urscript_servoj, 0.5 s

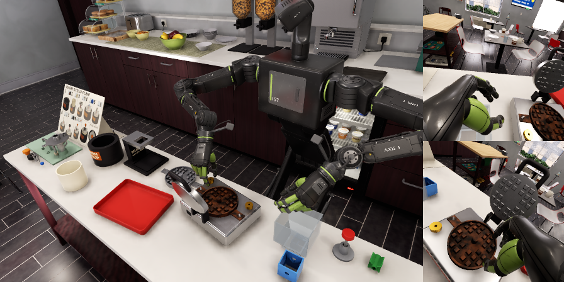R joints 73 42 -84 113 49 -56 63, 484 -48 943, -3 23 -97, 94 35 5, 27, tips 15 19 124, 15 78 125, 6 44 74, -10 40 66, -21 39 60. L joints 82 85 -99 130 37 -29 111, 450 237 1000, 25 -69 -68, -94 -35 1, 35, tips 15 -22 124, 24 -71 126, 6 -72 126, -10 -40 66, -22 -39 60. Torso joints 442. Base. Camera 991 568 1626, -54 -64 -54, -72 69 -8
servoj([1.2770, 0.7249, -1.4693, 1.9684, 0.8632, -0.9826, 1.0925]) # right
rq_move(183) # right
set_thumb([0.015, 0.019, 0.124]) # right
set_index([0.015, 0.078, 0.125]) # right
set_middle([0.006, 0.044, 0.074]) # right
set_ring([-0.010, 0.040, 0.066]) # right
set_little([-0.021, 0.039, 0.060]) # right
servoj([1.4225, 1.4893, -1.7213, 2.2670, 0.6499, -0.5002, 1.9375]) # left
rq_move(163) # left
set_thumb([0.015, -0.022, 0.124]) # left
set_index([0.024, -0.071, 0.126]) # left
set_middle([0.006, -0.072, 0.126]) # left
set_ring([-0.010, -0.040, 0.066]) # left
set_little([-0.022, -0.039, 0.060]) # left
set_torso([0.442])
set_base([0.000, 0.000, 0.0000])

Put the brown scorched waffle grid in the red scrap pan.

servoj([1.1124, 0.7123, -1.4011, 1.9349, 0.6923, -0.8636, 1.4136]) # right
rq_move(205) # right
set_thumb([0.015, 0.023, 0.124]) # right
set_index([0.015, 0.070, 0.125]) # right
set_ring([-0.010, 0.040, 0.067]) # right
set_little([-0.021, 0.040, 0.060]) # right
servoj([1.4239, 1.4896, -1.7207, 2.2674, 0.6532, -0.5011, 1.9353]) # left
set_little([-0.021, -0.039, 0.060]) # left
set_base([0.000, 0.000, -0.0001])
